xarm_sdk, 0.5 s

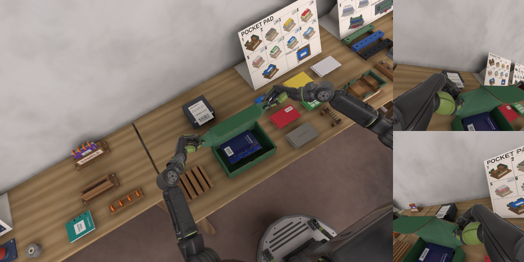R 608 -91 165, 3 86 -50, 100 -1 4, 0, tips 15 41 125, 21 54 125, 4 53 126, -12 52 122, -28 50 109. L 616 211 166, -1 -87 -50, -100 4 -4, 0, tips 16 -41 124, 21 -54 126, 4 -54 125, -13 -51 122, -27 -51 110. Base. Camera 187 324 1070, 46 -12 -88, -49 -86 -15
right.set_servo_cartesian([607.6, -91.0, 165.0, 175.1, -59.7, 93.5])
right.set_gripper_position(0)
right.move_thumb(15.5, 41.4, 124.6)
right.move_index(21.2, 54.3, 125.3)
right.move_middle(4.2, 53.2, 125.6)
right.move_ring(-12.4, 52.1, 121.7)
right.move_little(-28.0, 49.9, 109.1)
left.set_servo_cartesian([616.0, 211.5, 165.7, -174.9, -60.1, -96.8])
left.set_gripper_position(0)
left.move_thumb(15.6, -40.7, 124.1)
left.move_index(21.1, -53.9, 125.6)
left.move_middle(4.0, -53.5, 124.9)
left.move_ring(-12.8, -51.5, 122.5)
left.move_little(-27.4, -51.1, 109.5)
base.move(0.0, 0.0, 0.0)

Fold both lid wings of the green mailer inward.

right.set_servo_cartesian([603.3, -90.0, 164.4, 175.2, -59.6, 87.3])
right.set_gripper_position(3)
right.move_thumb(18.1, 70.0, 111.0)
right.move_index(19.9, 40.2, 119.0)
right.move_middle(4.9, 43.8, 121.1)
right.move_ring(-11.9, 49.1, 120.5)
right.move_little(-27.9, 49.8, 109.1)
left.set_servo_cartesian([611.8, 211.4, 165.7, -175.0, -59.8, -90.8])
left.move_thumb(18.7, -67.3, 112.0)
left.move_index(19.4, -37.3, 117.9)
left.move_middle(4.1, -47.7, 121.6)
left.move_ring(-11.6, -46.2, 119.7)
left.move_little(-27.4, -50.8, 109.5)
base.move(0.0, 0.1, 0.0)
